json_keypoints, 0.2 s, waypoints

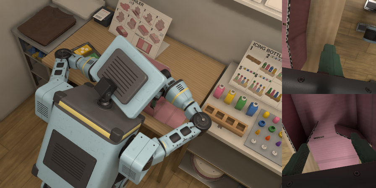R 500 -94 87, 0 0 -100, 100 2 0, 82. L 375 131 44, 7 -10 -99, -100 -3 -7, 0. Base. Camera -382 -461 1445, 51 28 -81, 56 -82 7
{"right": {"points": [500.3, -94.7, 207.1, 449.6, -95.5, 87.0, 551.1, -93.3, 87.1]}, "left": {"points": [366.4, 142.8, 163.5, 364.8, 130.7, 43.7, 384.7, 131.3, 45.0]}, "base": [0.0, 0.0, 0.000]}

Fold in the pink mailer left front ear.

{"right": {"points": [499.4, -95.1, 198.2, 449.0, -96.1, 77.9, 551.3, -93.8, 78.5]}, "left": {"points": [367.1, 143.5, 160.7, 365.7, 131.4, 40.9, 385.7, 131.9, 42.3]}, "base": [-0.1, 0.1, 0.000]}
